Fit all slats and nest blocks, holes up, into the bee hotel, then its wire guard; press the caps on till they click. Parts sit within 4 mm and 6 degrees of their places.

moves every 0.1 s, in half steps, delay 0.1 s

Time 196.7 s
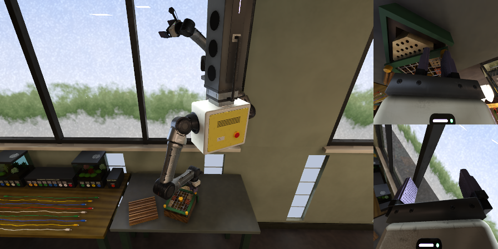C527 R460493576421501561549441564094e553543577 L509769511501600500566499425028e464700447

hold
L501518498
L502506497
L511494488
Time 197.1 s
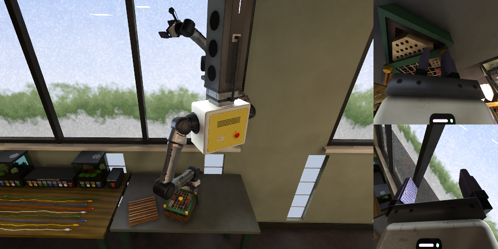C527 R460493576421501561549441564094e554543578 L509769511501600499566498425027e464700447

L521486478
L520498480
L509516491
L501524498
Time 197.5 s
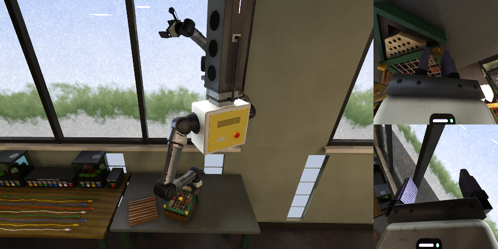C527 R460493576421501561549441564094e553543577 L512770508500600500566500425028e466699444

L501520498
hold
L500504500
hold
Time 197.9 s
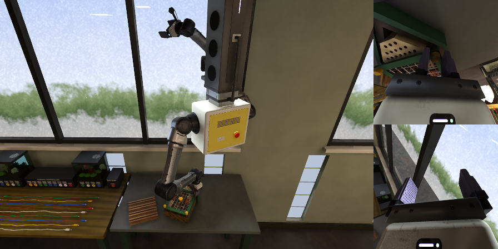C527 R460493576421501561549441564094e553543577 L512772507500600500566500425028e467699445

L498500499500500500486
hold
hold
hold
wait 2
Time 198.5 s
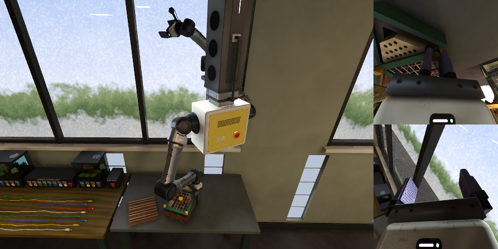C527 R460493576421501561549441564094e553543577 L512772507500600500566500425018e467699445

hold
L500500500500500500495
hold
hold
L500498500
hold
hold
L500496500500500500511
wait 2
L500498500
hold
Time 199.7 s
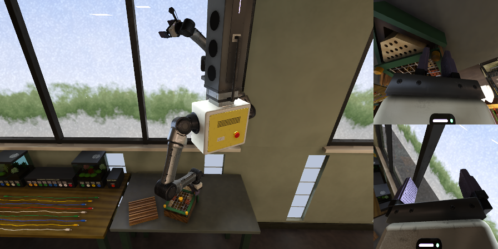C527 R460493576421501561549441564094e553543577 L512772507500600500566500425029e466699445

hold
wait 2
L500486500500500500540
L500468500500500500540
L496440495500500500540
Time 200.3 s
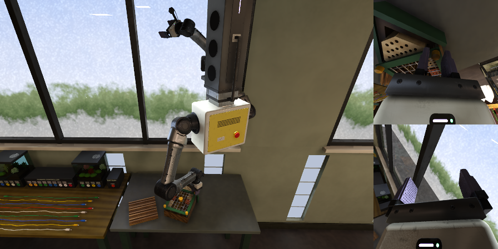C527 R460493576421501561549441564094e553543577 L512770507500600500566500425029e466699444

L489420487500500500540
L478412469500500500540
L468420455500500500540
L461436448499500502540
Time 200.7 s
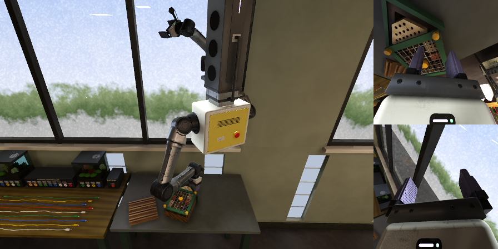C527 R460493576421501561549441564094e553543577 L509754503500600500566500425053e462695439

L462454450499500502536
L472472463500500500500
L483484476
L494494488
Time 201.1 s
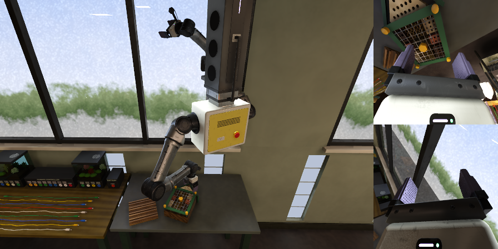C527 R460493576421501561549441564094e553543577 L502745494500600500566500425094e452684431

L498498496
hold
hold
hold
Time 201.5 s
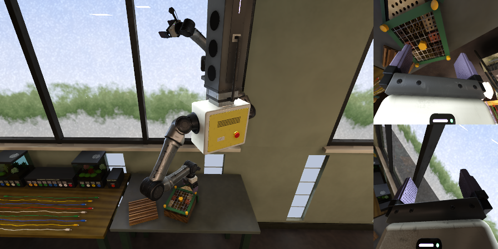C527 R460493576421501561549441564094e553543577 L502744493500600500566500425094e451683430

hold
hold
hold
hold
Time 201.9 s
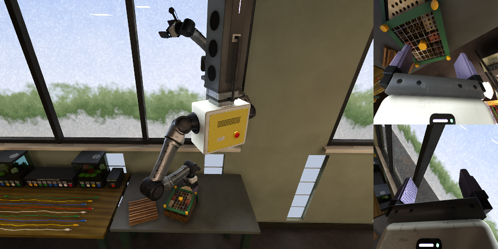C527 R460493576421501561549441564094e553543577 L502744493500600500566500425094e451684431

hold
hold
hold
hold
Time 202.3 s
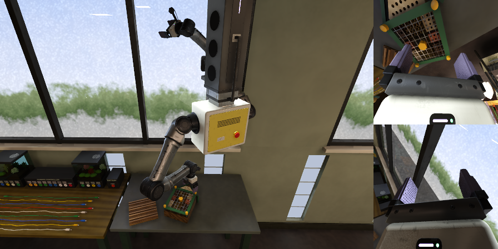C527 R460493576421501561549441564094e553543577 L502744493500600500566500425094e451684431

done
